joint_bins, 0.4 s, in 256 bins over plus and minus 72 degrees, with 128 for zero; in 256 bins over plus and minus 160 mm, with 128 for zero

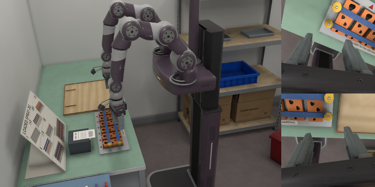R joints 2 34 29 105 1 12 165, 397 -200 167, 0 0 -100, 22 -98 0, 60. L joints 1 32 32 104 -1 11 -164, 398 193 166, 2 0 -100, 26 -97 0, 60. Torso joints 851. Base. Camera 499 1472 1031, -15 -86 -48, -98 20 -5

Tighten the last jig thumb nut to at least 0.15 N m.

128 121 133 130 128 128 128 164 128 126 124 136 128 126 128 163 131 128 128 128
